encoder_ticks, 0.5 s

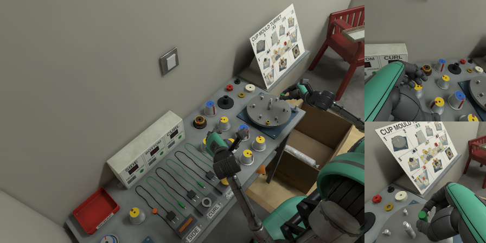R joints 5 16 -27 129 -25 -85 103, 475 -132 142, 62 33 -71, 48 -88 1, 3, tips 15 34 124, 16 59 125, 7 45 63, -10 43 56, -22 42 51. L joints -2 32 27 131 67 -81 38, 413 270 233, 13 -70 -71, -99 -17 -1, 66, tips 15 -7 125, 21 -88 126, 4 -88 125, -12 -88 122, -27 -90 109. Torso joints 323. Base. Camera 49 647 1000, 55 -30 -78, -58 -81 -10
2109,2232,1740,3519,1765,1079,3225,3,15,34,124,16,59,125,7,45,63,-10,43,56,-22,42,51,2028,2416,2352,3535,2814,1125,2475,66,15,-7,125,21,-88,126,4,-88,125,-12,-88,122,-27,-90,109,323,0,0,2048

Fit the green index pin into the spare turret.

2094,2276,1661,3511,1861,1217,3162,0,16,47,119,18,46,120,7,45,63,-10,43,56,-22,42,51,2028,2416,2352,3535,2814,1125,2475,66,15,-6,125,21,-88,126,4,-88,125,-12,-88,122,-27,-90,109,323,0,0,2048
